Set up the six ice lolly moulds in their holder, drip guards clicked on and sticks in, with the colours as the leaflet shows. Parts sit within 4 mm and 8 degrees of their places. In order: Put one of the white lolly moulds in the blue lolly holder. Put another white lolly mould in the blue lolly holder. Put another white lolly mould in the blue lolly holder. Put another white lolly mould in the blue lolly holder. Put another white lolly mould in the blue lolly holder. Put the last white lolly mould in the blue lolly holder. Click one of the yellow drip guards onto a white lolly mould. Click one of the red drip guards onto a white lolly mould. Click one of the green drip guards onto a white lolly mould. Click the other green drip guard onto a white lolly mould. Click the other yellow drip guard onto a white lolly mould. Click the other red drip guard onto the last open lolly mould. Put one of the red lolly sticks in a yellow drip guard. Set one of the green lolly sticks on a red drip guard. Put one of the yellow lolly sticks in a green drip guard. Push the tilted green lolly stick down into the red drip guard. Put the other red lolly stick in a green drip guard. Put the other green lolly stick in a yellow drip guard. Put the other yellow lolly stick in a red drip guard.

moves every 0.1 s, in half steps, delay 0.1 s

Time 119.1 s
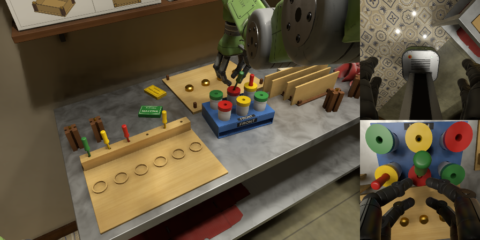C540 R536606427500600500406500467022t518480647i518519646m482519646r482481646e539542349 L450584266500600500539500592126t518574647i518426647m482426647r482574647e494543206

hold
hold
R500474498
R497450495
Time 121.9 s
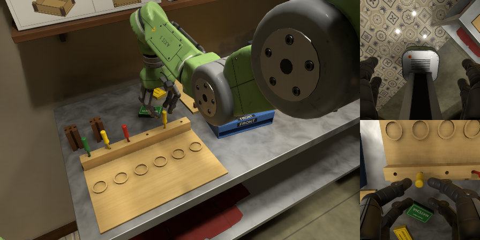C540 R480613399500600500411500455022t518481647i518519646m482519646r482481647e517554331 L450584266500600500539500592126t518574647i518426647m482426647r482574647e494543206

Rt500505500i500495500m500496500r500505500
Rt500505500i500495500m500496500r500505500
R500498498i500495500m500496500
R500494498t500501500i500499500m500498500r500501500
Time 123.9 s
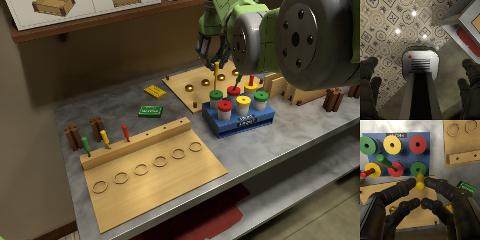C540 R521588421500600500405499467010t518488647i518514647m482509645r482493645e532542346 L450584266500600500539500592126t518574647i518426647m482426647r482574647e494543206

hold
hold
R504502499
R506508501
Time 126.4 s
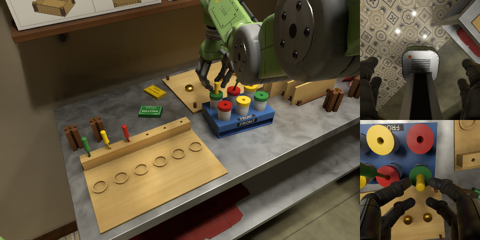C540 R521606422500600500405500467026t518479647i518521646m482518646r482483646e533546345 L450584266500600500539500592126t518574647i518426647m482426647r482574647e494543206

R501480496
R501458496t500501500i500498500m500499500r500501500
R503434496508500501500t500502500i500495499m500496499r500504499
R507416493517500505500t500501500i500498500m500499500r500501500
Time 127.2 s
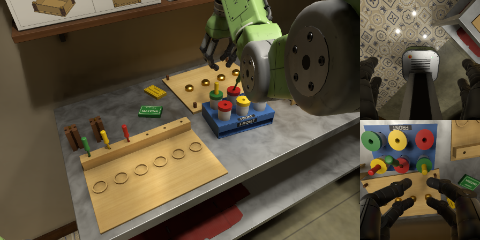C540 R526585419495598518405502468021t518480646i518518646m482518646r482482646e536551336 L450584266500600500539500592126t518574647i518426647m482426647r482574647e494543206

R567504462531500507500
R548514477531500507500
R524512488521500505500
hold
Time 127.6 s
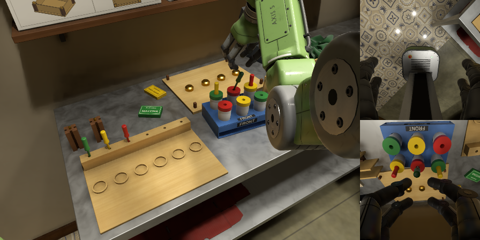C540 R538583413490591540405504468023t518480647i518520646m482520647r482480647e543562319 L450584266500600500539500592126t518574647i518426647m482426647r482574647e494543206

R502500498502500500500
hold
hold
R499516504
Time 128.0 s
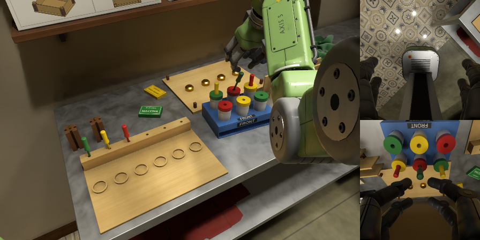C540 R539584413489589544405504468023t518480647i518520646m482520647r482480647e543564317 L450584266500600500539500592126t518574647i518426647m482426647r482574647e494543207

R496532512
R495536515
R496528514t500504500i500498500m500497500r500503500
R499516508t500506500i500496500m500494500r500505500
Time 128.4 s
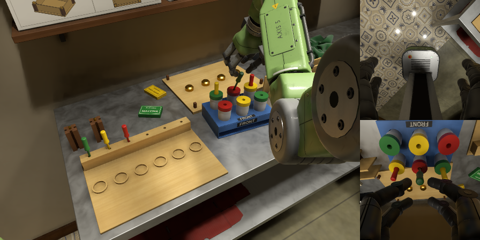C540 R539590415489589543405504468023t518480647i518520646m482520647r482480647e543564317 L450584266500600500539500592126t518574647i518426647m482426647r482574647e494543206

R500508500t500506500i500496500r500505500
R502500498t500506500i500496500m500494500r500505500
Ri500496500m500495500r500505500
Ri500495500r500504500
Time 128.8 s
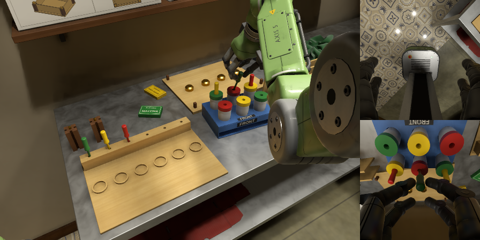C540 R538593416489589544405504468012t518487647i518516646m482514647r482485647e543564317 L450584266500600500539500592126t518574647i518426647m482426647r482574647e494543206

R500498498t500505498i500495498m500495498r500505498
Rt500510496i500488495m500489495r500511495
R500498500t500510495i500488494m500489494r500511495
R499496506490500496500t500507496i500490496m500495497r500505497
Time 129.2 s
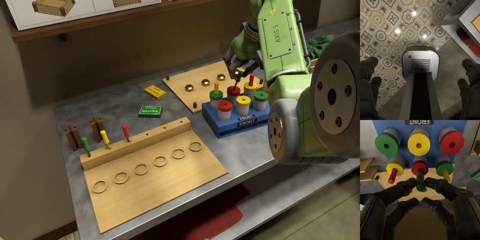C540 R538593417489589544405504468009t518489647i518514646m482507645r482492645e543564317 L450584266500600500539500592126t518574647i518426647m482426647r482574647e494543206

R496494514481500495500t500506497i500493497m500498499r500501499
R494492523471500493500
R494494527465500490500t500508497i500489496m500495498r500505498
R493494529463500490500t500510496i500486495m500492497r500508497
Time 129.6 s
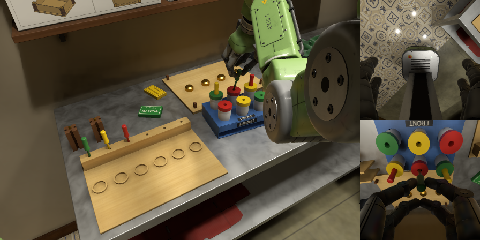C540 R538592419492594532405503468009t518490646i518514646m482506644r482493644e542559327 L450584266500600500539500592126t518574647i518426647m482426647r482574647e494543206

R491496529465500490500i500486494m500492496
R492496525469500491500
R495498517475500494500t500509496i500487495m500493497r500506497
R499496508486500496500t500508497i500488496m500494498r500506498
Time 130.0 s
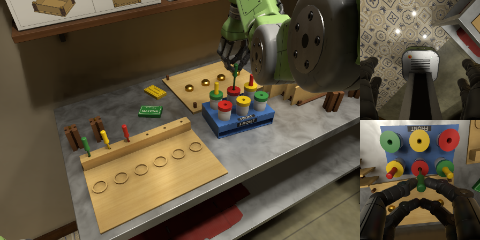C540 R536592426499600506406501467008t518490646i518514646m482505644r482493644e540545346 L450584266500600500539500592126t518574647i518426647m482426647r482574647e494543206

Ri500489496m500495498r500505498
hold
Rt500507497i500490496m500496498r500504498
R501500496t500506498i500491497m500497499r500503499
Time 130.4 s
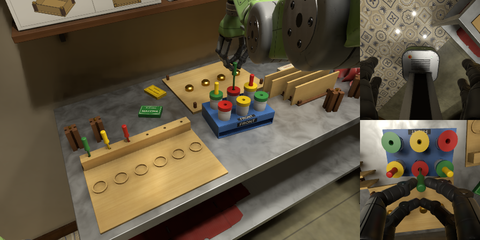C540 R536592427500600500406500467008t518490647i518514646m482506644r482493644e539540350 L450584266500600500539500592126t518574647i518426647m482426647r482574647e494543206

R501506496i500492497m500498499r500502499
R502512498
R502508498t500505498i500493498m500499500r500501500
Ri500494498
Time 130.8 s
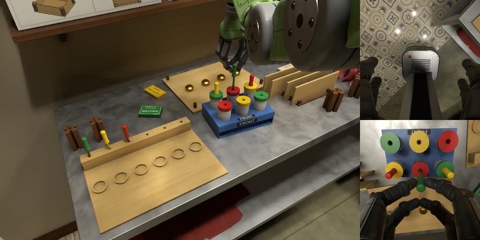C540 R536594427500600500406500467008t518490647i518514646m482506644r482493644e539540350 L450584266500600500539500592126t518574647i518426647m482426647r482574647e494543206

Rt500504498m500499500r500500501
Ri500495498m500500499
R501500496t500503499m500501500r500499500
R503518496i500496499
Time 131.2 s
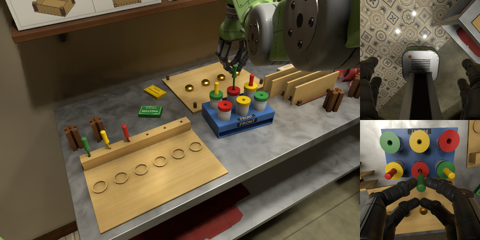C540 R536594427500600500406500467009t518489647i518515646m482507644r482492645e539541350 L450584266500600500539500592126t518574647i518426647m482426647r482574647e494543206

R503538496i500494498r500500499
R503546496t500505498m500499500r500501499
R503542496t500504498i500495498
R503528496t500501500i500498500
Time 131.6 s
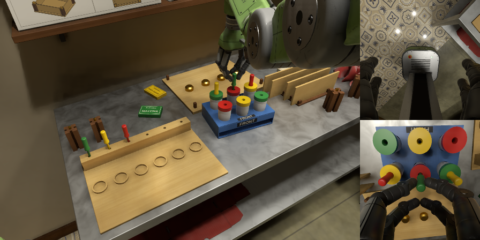C540 R536603426500600500406500467009t518489647i518515646m482507645r482492644e539542349 L450584266500600500539500592126t518574647i518426647m482426647r482574647e494543206

R501514496t500499500i500501500m500501500r500499501
R501504496t500498500i500502500m500502500r500498501
Rt500498500i500502500m500503500r500497501
Rt500497500i500503500m500504500r500496500
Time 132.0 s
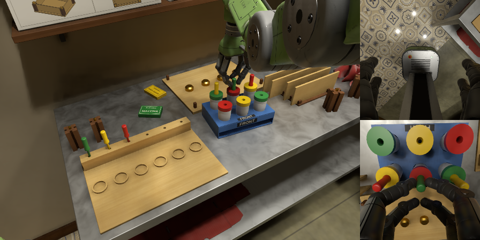C540 R536606426500600500406500467012t518488647i518516647m482508645r482491645e539543349 L450584266500600500539500592126t518574647i518426647m482426647r482574647e494543206

Rt500493500i500506500m500507501r500493501
Rt500492500i500507500m500510501r500491501
Ri500504500m500509501r500492501
Ri500501500m500507501
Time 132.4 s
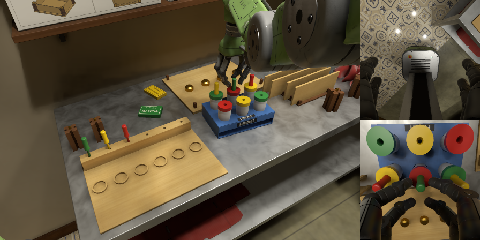C540 R536606426500600500406500467026t518480647i518522647m482516646r482483646e539543349 L450584266500600500539500592126t518574647i518426647m482426647r482574647e494543206

R501494496i500499500r500497500
R501474496
R497452495
R472444483
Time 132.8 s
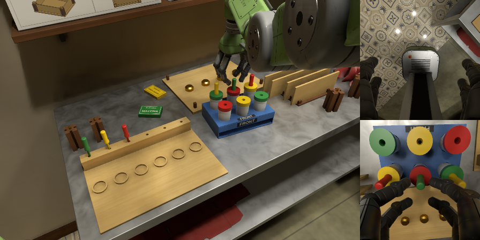C540 R536603426500600500406500467027t518479647i518522647m482521646r482479646e539543349 L450584266500600500539500592126t518574647i518426647m482426647r482574647e494543206

R441454466500498500500t500501499i500498500m500499500r500501500
R418468456498496500500
R408482453498494500500
R405492450498494500500
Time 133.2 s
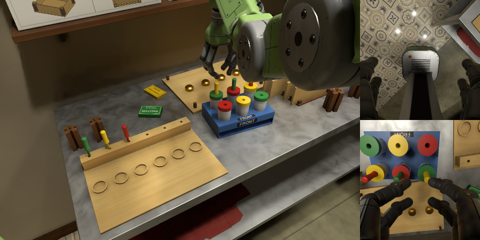C540 R523594420501600501406501465025t518480646i518520647m482520646r482480646e534545345 L450584266500600500539500592126t518574647i518426647m482426647r482574647e494543206

R405496450
R405496450500496502500
R405498450500494502500
R405498450
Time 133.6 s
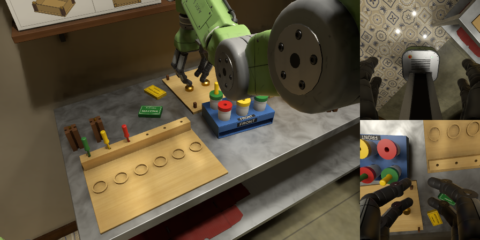C540 R502594410501600501408501462024t518480646i518520647m482520646r482480646e526548339 L450584266500600500539500592126t518574647i518426647m482426647r482574647e494543206

R405498450498496500500
R407500451498494500500
R407504451500494502500
R407506451500496502500
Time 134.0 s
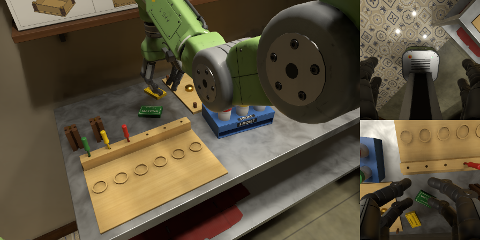C540 R481594400501600500409501458024t518480646i518520647m482520646r482480646e517549334 L450584266500600500539500592126t518574647i518426647m482426647r482574647e494543206

R407510451500496502500
R408518453500494502500
R414528454
R435536465
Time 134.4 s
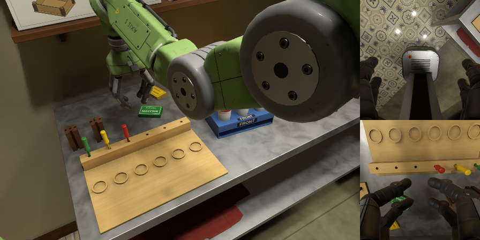C540 R461598390501600500411501455024t518480646i518520647m482520646r482480646e508549330 L450584266500600500539500592126t518574647i518426647m482426647r482574647e494543206

R461538478502498502500
R484524489502498502500
hold
hold
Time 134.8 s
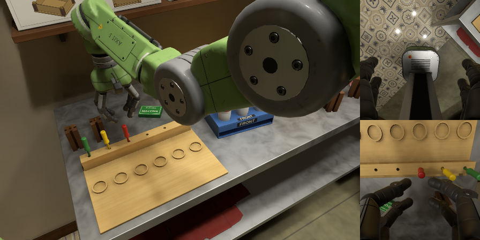C540 R453604386501600500411501454024t518480646i518520647m482520646r482480646e504549328 L450584266500600500539500592126t518574647i518426647m482426647r482574647e494543206

R503498496
R501500496
R501516494
R499534492
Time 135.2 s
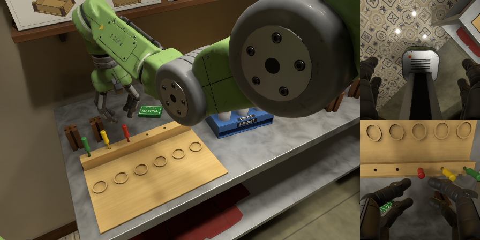C540 R453605386500600500411500454024t518480646i518520647m482520646r482480646e504549328 L450584266500600500539500592126t518574647i518426647m482426647r482574647e494543206

R501540492
R501532496t500501500i500498500m500498500r500501500
R503520496t500507500i500495500m500496500r500504500
R503508496t500509500m500496500
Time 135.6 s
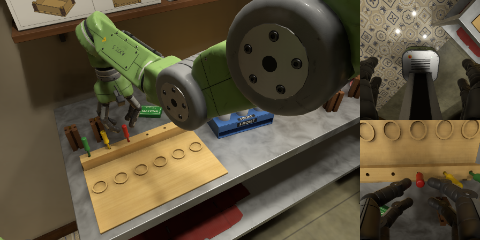C540 R453613385500600500411500454023t518480646i518519647m482519646r482480646e504551327 L450584266500600500539500592126t518574647i518426647m482426647r482574647e494543206

R503502496t500504500i500495500m500496500r500504500
Rt500504500i500495500m500496500r500504500
Rt500500501m500496500r500504500
R500496498i500500499m500496500r500504500
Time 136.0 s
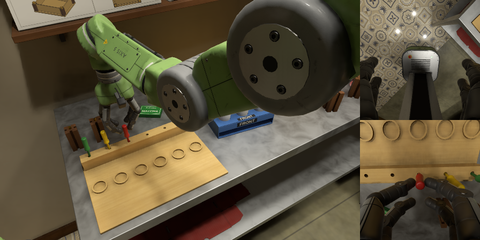C540 R453614385500600500411500454011t518487647i518514647m482515646r482485646e504551327 L450584266500600500539500592126t518574647i518426647m482426647r482574647e494543206

R500476498t500508496i500487494m500489495r500511495
R503450496t500517491i500476488m500479489r500521489
R508422499t500519490i500474487m500479488r500521488
R518406503500502500500t500517492i500475488m500484492r500516492
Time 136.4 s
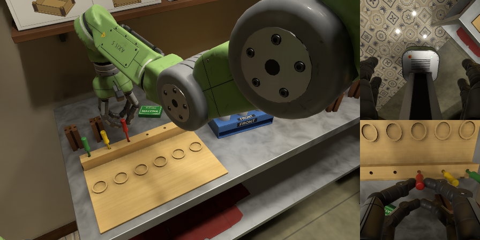C540 R453607385500600500411500454008t518488646i518513646m482505643r482494643e504551327 L450584266500600500539500592126t518574647i518426647m482426647r482574647e494543206

R543412511500504500500m500485493r500515493
R570428517498504498500i500476489
R589448525498504498500t500516493r500514493
R599464528498504498500t500515493i500478490m500486493r500513493
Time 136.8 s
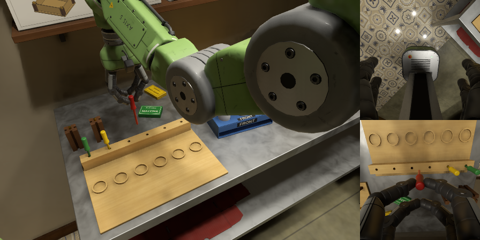C540 R464590388500600501410500456008t518488646i518512646m482505643r482495643e508549328 L450584266500600500539500592126t518574647i518426647m482426647r482574647e494543206

R603476529498504498500i500479490m500487494r500512494
R603480529498504500500t500514493i500480491m500488494
R605486529500504500500t500514494i500481492m500489495r500511495
R605490529500504498500t500513494r500510495
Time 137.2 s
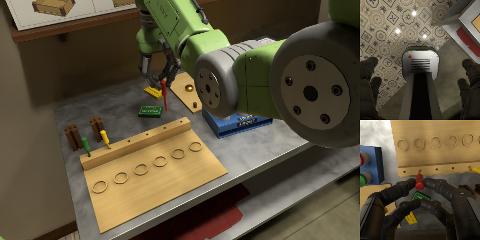C540 R485585395499600500409499459008t518488646i518512646m482505643r482495643e518549330 L450584266500600500539500592126t518574647i518426647m482426647r482574647e494543206

R605494529500504498500m500490495
R602496531500504498500t500511496i500485494m500493497r500507497
R603498529500504498500t500509496i500487495m500495498r500505498
R603498529500504498500t500506498i500493498m500500501r500499501
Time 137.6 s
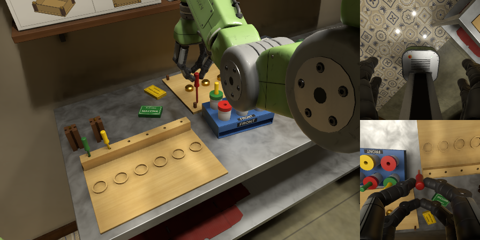C540 R507584402499600500408499462008t518488646i518512646m482506644r482494643e527548331 L450584266500600500539500592126t518574647i518426647m482426647r482574647e494543206

R603500529500504498500i500492497m500499500
R603498529500504498500t500505498i500493498m500501500
R603500527500504500500i500492497m500500499
R603500529500504500500i500494498m500501500r500499500
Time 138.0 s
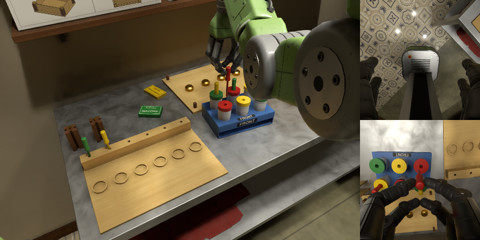C540 R529585408500600500407500464009t518487647i518513647m482507644r482493644e536547335 L450584266500600500539500592126t518574647i518426647m482426647r482574647e494543206

R601502528500504498500t500506497i500492497m500499499r500501499
R597504526502504498500t500506498i500493498r500500499
R578510521t500507497i500491496m500498499r500502499
R555516513t500509496i500488495m500495498r500505498
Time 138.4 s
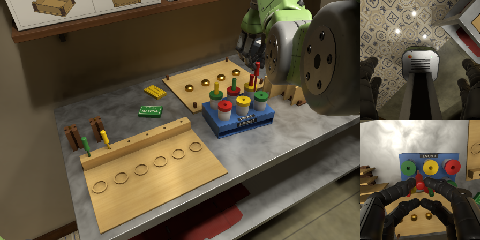C540 R551586415500600500406500467009t518488646i518513647m482507644r482492644e545545340 L450584266500600500539500592126t518574647i518426647m482426647r482574647e494543206

R530512505t500510496i500485494m500493497r500507497
Rt500512495i500484493m500492496r500509496
Rt500508497i500489496m500497499r500503499
Rt500505498i500492497m500501500r500499500
